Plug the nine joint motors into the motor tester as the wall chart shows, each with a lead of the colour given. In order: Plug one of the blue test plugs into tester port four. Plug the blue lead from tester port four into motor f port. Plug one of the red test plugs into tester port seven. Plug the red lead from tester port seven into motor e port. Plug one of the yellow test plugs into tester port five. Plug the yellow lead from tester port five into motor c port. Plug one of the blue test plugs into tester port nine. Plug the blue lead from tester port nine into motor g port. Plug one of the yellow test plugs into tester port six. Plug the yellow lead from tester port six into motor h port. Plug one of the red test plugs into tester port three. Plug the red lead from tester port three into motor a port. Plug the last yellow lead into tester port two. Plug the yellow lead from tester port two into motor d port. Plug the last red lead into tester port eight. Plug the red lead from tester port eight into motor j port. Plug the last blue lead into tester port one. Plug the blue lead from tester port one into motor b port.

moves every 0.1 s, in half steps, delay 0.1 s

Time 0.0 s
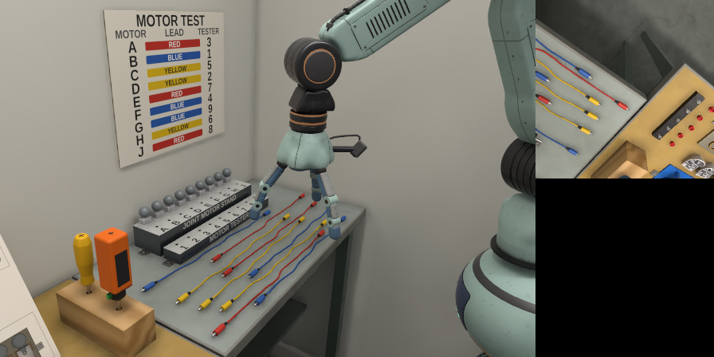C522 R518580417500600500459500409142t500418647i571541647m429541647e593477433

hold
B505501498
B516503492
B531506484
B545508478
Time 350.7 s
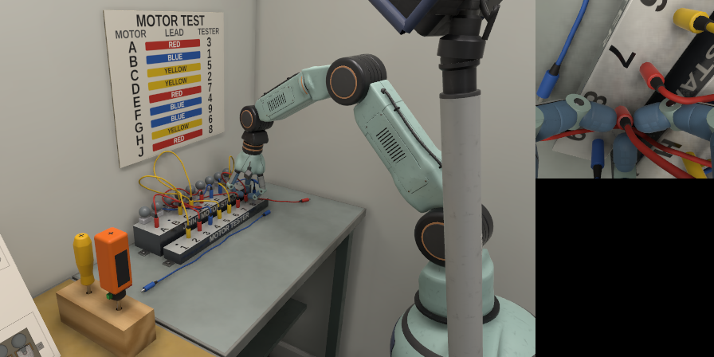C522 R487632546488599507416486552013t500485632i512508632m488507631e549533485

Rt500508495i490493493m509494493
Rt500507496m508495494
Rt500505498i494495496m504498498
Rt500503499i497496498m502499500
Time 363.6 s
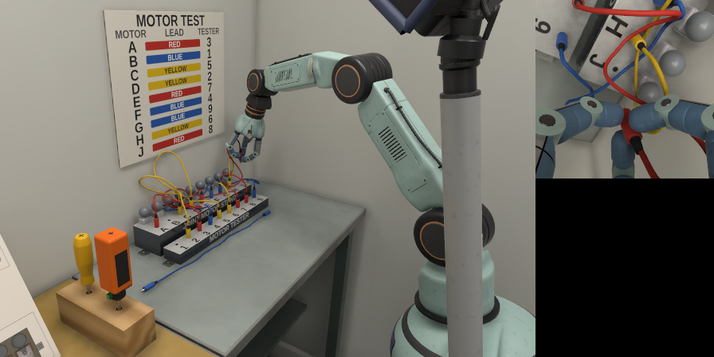C522 R481609565474595516418469549008t500490642i512506632m488505632e552533489

R494546504
R495538502
R497522501502500501500
R500508500
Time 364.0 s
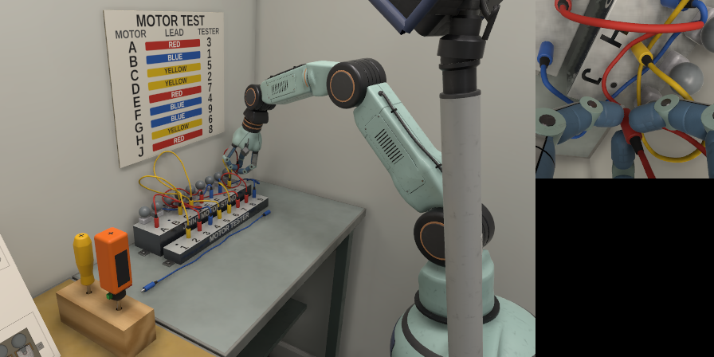C522 R479618566473595517419469549008t500490642i512506632m488505632e550536491

hold
hold
R502514501498500499500
R503526499
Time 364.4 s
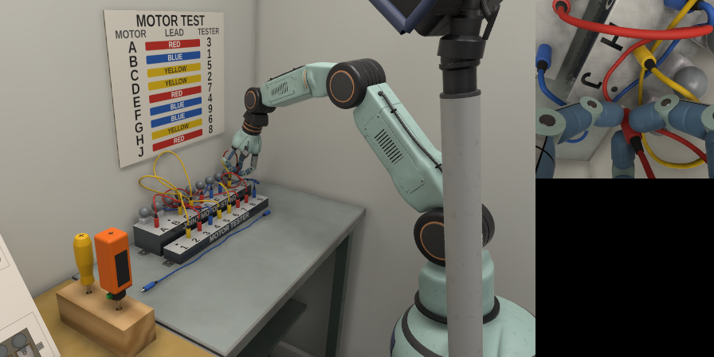C522 R479619566473595517419468549008t500490642i512506632m488505632e550536491

R501526498
R500520500
R500512500
hold
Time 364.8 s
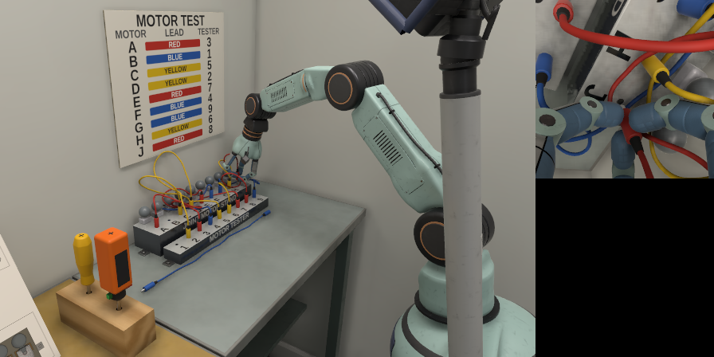C522 R480624565473595516419468549008t500490642i512506632m488505632e549537492

hold
hold
R497504501
R497506501
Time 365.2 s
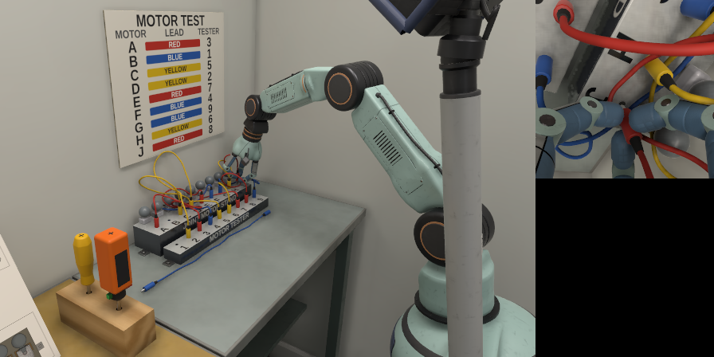C522 R480625565473595516419469549008t500490642i512506632m488505632e549537492

R500508500
R500508500
R500510500
R500510500497500496500
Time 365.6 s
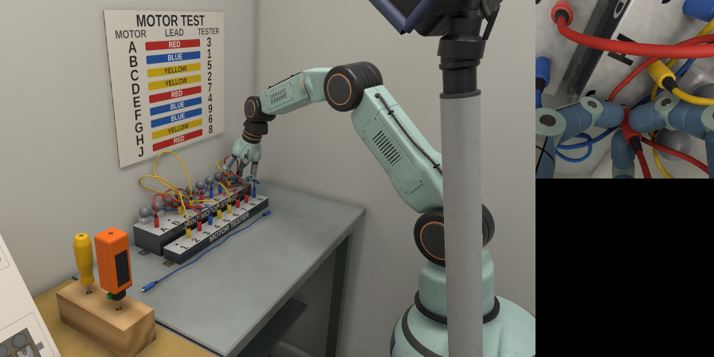C522 R480626565473595516419468549007t500490642i512506632m488505632e549538492

R500512500495500493500
R500514500494500490500
R500514500494500488500
R500514500
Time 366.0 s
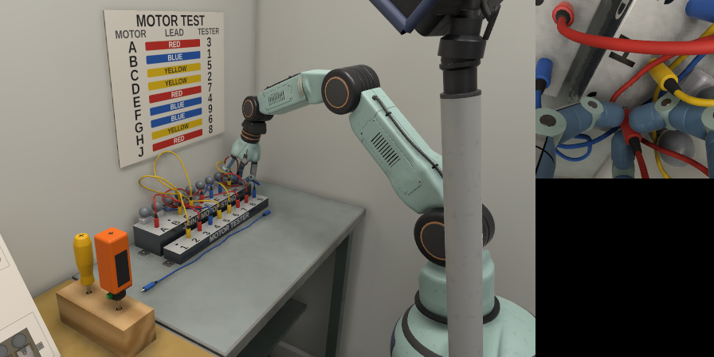C522 R480627566477596514418473550007t500491641i512506632m488505632e548540493

R500514500497500496500
hold
hold
R496506503495500493500t500498492i499501501m501501501
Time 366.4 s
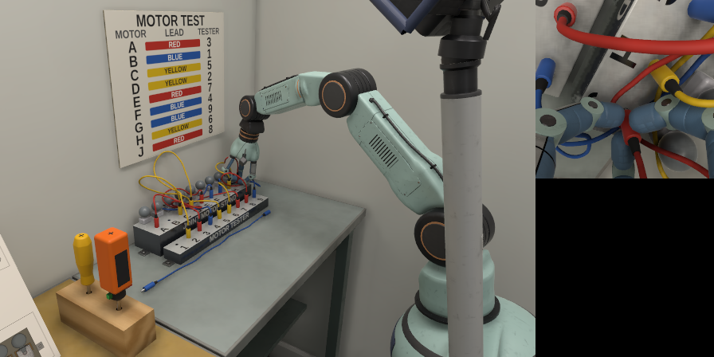C522 R480627566479597512417476550007t500491641i512506632m488505632e546542494

R493502505491500487500t500489490i504504501m496504501
R491498505491500487500t500488489m495505501
R492494503494502488500t500493497i504504501
R495494502t500500501i503503501
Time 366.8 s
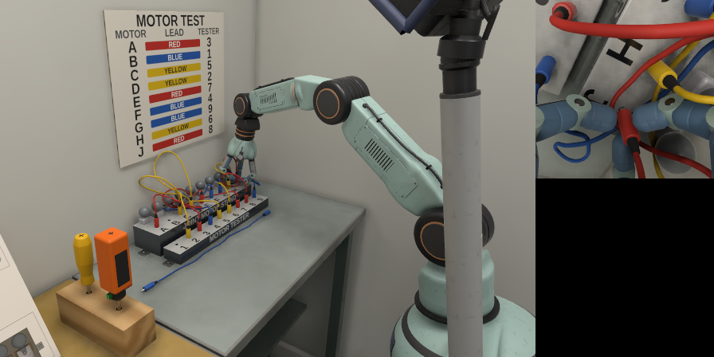C522 R479627566486599507416484551017t500482631i514508632m486508632e544548497

R497498501499500497500m498502500
hold
Ri501501500
Ri500501500m501500500
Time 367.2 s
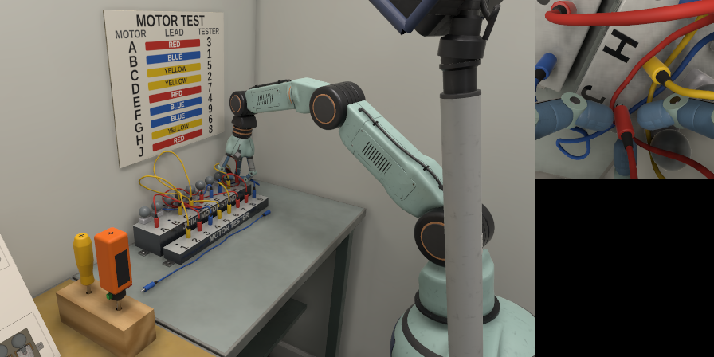C522 R478626566489599506415488552022t500482632i516509633m483511633e542550498

Rm502498500
Rm500499500
Rt500504500i496498500m504497500
R499502502
Rt500504500i496497500m504497500
Rt500504500i496497500m504497500
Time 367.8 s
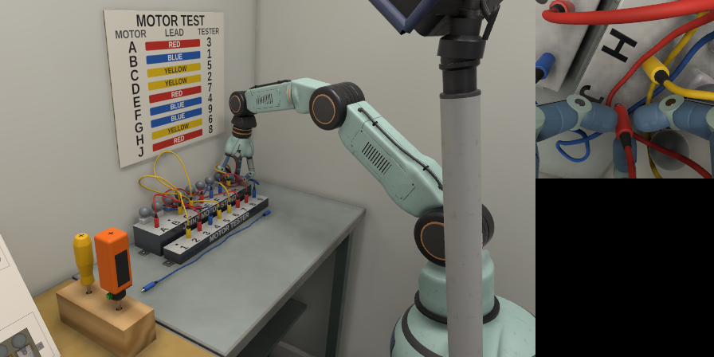C522 R478626567489599506415488552013t500486632i513507633m487507633e542550499

Rt500499500i496497500m504498500
R500500500i495498500m505498500
Rt500504498i494497496m506497496
Rt500512493i486493488m514492488
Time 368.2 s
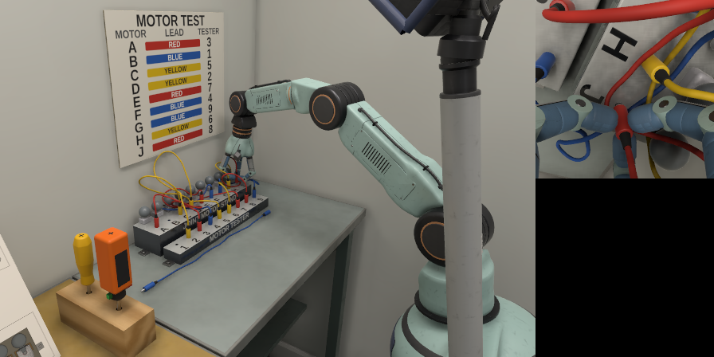C522 R478626567489599506415488552009t500485632i510505634m489506634e542550499

Rt500517489i480489480m521488480
Rt500517488i479488480m521488480
hold
hold
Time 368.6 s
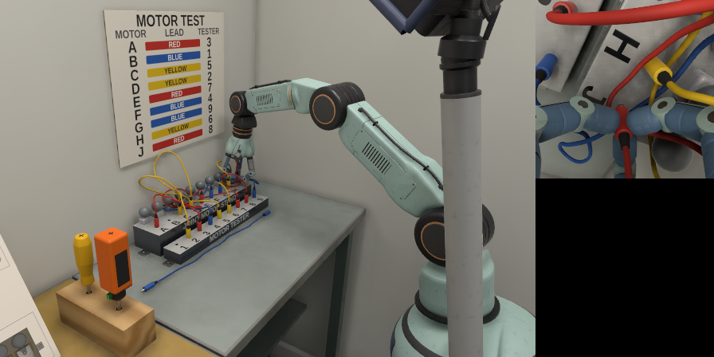C522 R478626566490599506415488552006t500487632i509505632m491505632e542550499

hold
Rt500517487
R497502501
R499506502
R500510500
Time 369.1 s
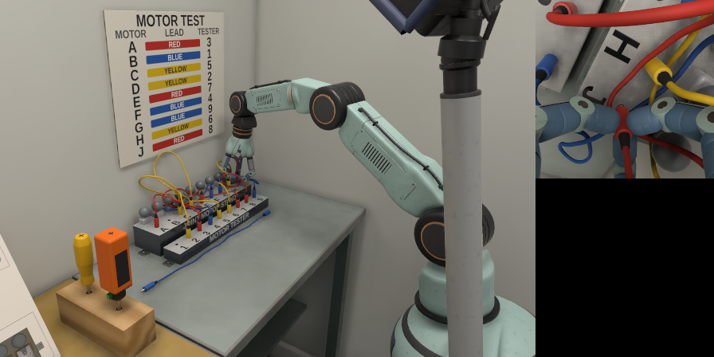C522 R479626566489599506415488552006t500487632i509505632m491505632e542550498

R500514500
R499516502
R499520502
R500522500
